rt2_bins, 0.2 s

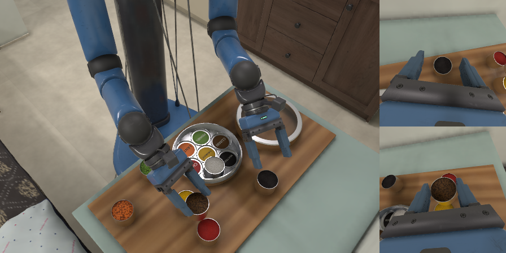R 628 -180 901, 76 30 -58, 37 -93 0, 56. L 620 49 905, 80 -7 -60, -9 -100 0, 78. Camera 897 -353 1613, -53 30 -80, 48 88 1

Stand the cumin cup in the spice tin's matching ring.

0 102 156 130 129 128 138 134 137 140 126 128 126 137 44
